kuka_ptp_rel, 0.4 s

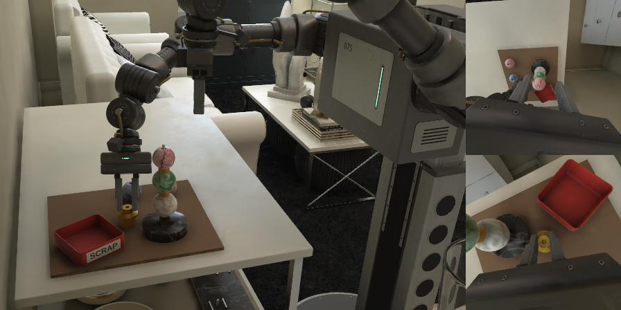R joints 91 11 -111 60 -44 22 -107, 682 -36 858, 12 48 -87, 97 -24 0, 22. L joints 132 -2 -118 79 -71 46 149, 538 34 1116, 0 0 -100, 32 95 0, 50. Torso joints 682. Base. Camera 852 989 1483, -34 -83 -43, -93 36 4

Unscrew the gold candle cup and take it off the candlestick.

R: PTP_REL {A1 3.29, A2 3.66, A3 1.83, A4 5.52, A5 -1.71, A6 -0.12, A7 1.42}
R: GRIP(12.8)
L: PTP_REL {A1 -3.50, A2 8.23, A3 7.57, A4 7.27, A5 4.70, A6 -6.37, A7 6.40}
